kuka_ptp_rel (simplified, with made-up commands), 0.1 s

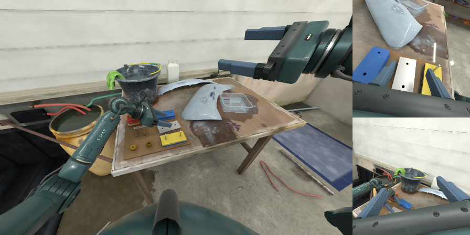R joints 50 63 -9 139 -105 53 6, 409 -161 383, 74 66 -7, 63 -67 39, 110. L joints 40 19 -29 97 -111 75 -31, 530 20 77, 26 -77 -58, -95 -32 0, 69. Torso joints 247. Base. Camera 115 -5 434, 77 -4 -64, -5 -100 0

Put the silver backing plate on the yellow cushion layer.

L: PTP_REL {A1 0.19, A2 -0.04, A3 0.00, A4 -0.31, A5 0.10, A6 0.00, A7 -0.15}
